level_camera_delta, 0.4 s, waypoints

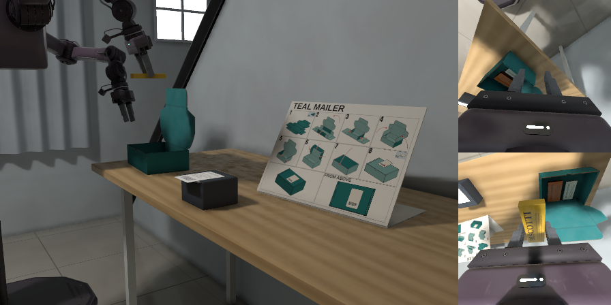R -269 -25 1420, 30 94 16, -47 0 88, 41. L -425 159 1781, 27 95 -15, 29 7 96, 41. Base. Camera 329, 0 17 99, 100 0 0

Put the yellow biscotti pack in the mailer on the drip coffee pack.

R569522486537517523497 L500500500 B500500500
